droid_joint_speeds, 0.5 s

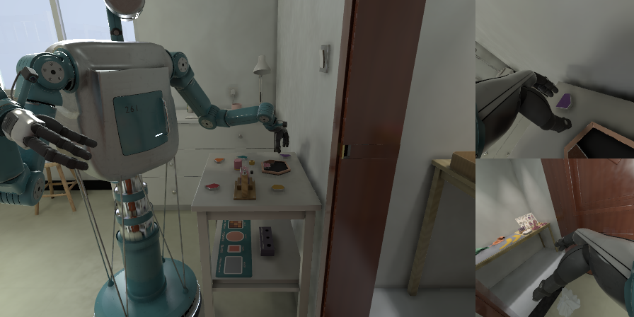R joints 8 23 44 137 58 -87 54, 423 -366 330, 54 66 -53, 80 -60 6, 96, tips 15 -12 123, 21 106 124, 4 106 125. L joints 6 36 10 99 -5 -94 85, 389 575 62, 10 8 -99, 4 -100 -8, 64, tips 15 -7 124, 24 -86 126, 7 -87 126. Torso joints 331. Base. Camera 917 -629 485, -51 79 -34, 84 54 -2

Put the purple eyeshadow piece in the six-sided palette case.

[0.00, 0.00, 0.00, 0.00, 0.00, 0.00, 0.00, 0.00, 0.000, 0.000, 0.000, 0.000, 0.000, 0.000, 0.000, 0.000, 0.000, 0.44, 0.00, -0.02, -0.62, -0.01, -0.14, 0.04, 0.33, 0.000, 0.000, 0.000, 0.000, 0.000, 0.000, 0.000, 0.000, 0.000, 0.000, 0.000, 0.000, 0.000]
